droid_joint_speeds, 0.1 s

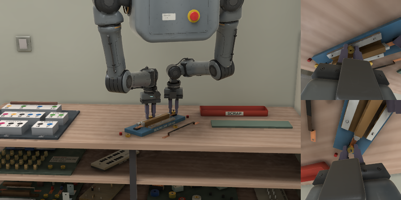R joints 16 7 -17 73 -71 -78 -73, 441 -140 47, 0 0 -100, 36 93 0, 21. L joints 5 -5 -37 80 12 -87 24, 391 -4 46, 0 0 -100, -1 -100 0, 21. Torso joints 635. Base. Camera -1661 488 713, 94 -23 -27, -24 -97 -1

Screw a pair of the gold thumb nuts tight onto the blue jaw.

[-0.29, -0.20, 0.31, 0.24, 0.76, -0.26, 1.09, 1.00, 0.04, 0.06, 0.14, 0.00, -1.02, 0.00, -1.21, 1.00, 0.000, 0.000, 0.000, 0.00]
